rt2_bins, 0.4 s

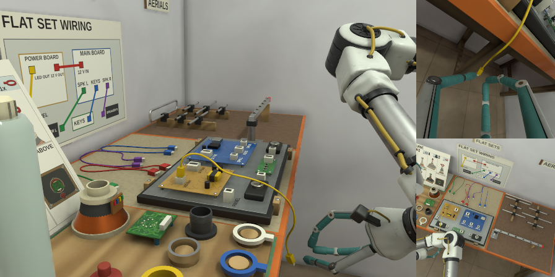R 527 62 643, 68 -40 -62, -29 -91 28, 16, tips 0 -29 200, 6 3 199, -6 3 200. Base. Camera 539 671 1042, 32 -90 -29, -94 -34 1

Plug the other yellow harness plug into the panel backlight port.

0 137 126 122 129 127 124 232 128 128 128 128 128 128 128 128 128 128 128 128
